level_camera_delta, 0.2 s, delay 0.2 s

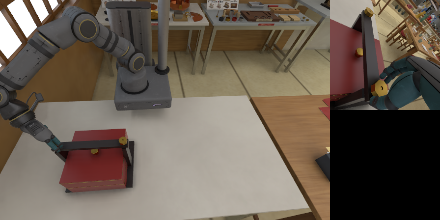R -369 538 278, -1 100 0, 80 1 -60, 36, tips 13 15 105, 20 64 105, 6 64 105. Base. Camera 754, 3 77 64, 100 -4 0

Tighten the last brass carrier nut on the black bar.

R499501502501428499501t500500500i500500500m500500500 B500500500
